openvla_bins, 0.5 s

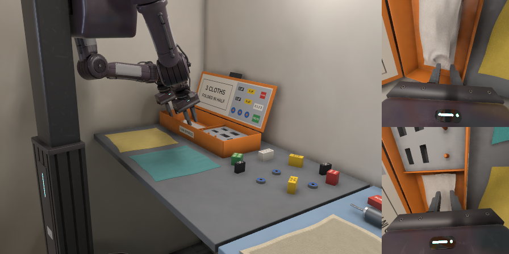R 6 -27 1516, 29 85 44, -81 47 -37, 22. L -83 -68 1656, 28 85 44, -81 46 -37, 22. Base. Camera 1278, 1 -96 -29

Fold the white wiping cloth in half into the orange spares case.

120 108 117 125 127 132 52 120 108 117 126 127 132 52 128 128 128
